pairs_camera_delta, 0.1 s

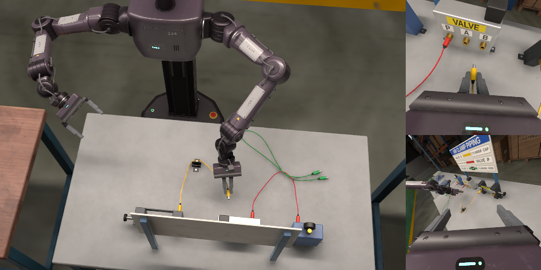R -435 -43 1843, 76 64 11, -65 76 4, 110. L 105 230 1975, 7 92 38, -100 9 -4, 13. Base. Camera 1954, -1 -44 -90

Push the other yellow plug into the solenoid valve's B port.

R: position x=+0 y=+0 z=+0 rotation rx=+0.0 ry=+0.1 rz=+0.0 | L: position x=-5 y=+25 z=+0 rotation rx=+0.1 ry=+3.1 rz=+6.3 grip=-13 | base forward=+0 left=+0 turn_left=+0.0
